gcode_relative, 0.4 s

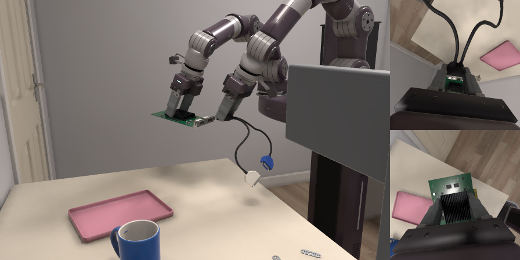R 564 -22 233, 22 -37 -90, -87 -50 -1, 61. L 463 104 231, 25 -43 -87, 87 50 1, 39. Camera 976 967 438, -42 -87 -24, -90 44 -2

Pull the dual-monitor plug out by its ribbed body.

T1 G91 G1 X9.1 Y-3.3 Z-3.3 A0.1 B0.5 C2.0 S51.4
T2 G91 G1 X3.6 Y1.4 Z-0.1 A0.3 B-0.2 C0.5 S0.1
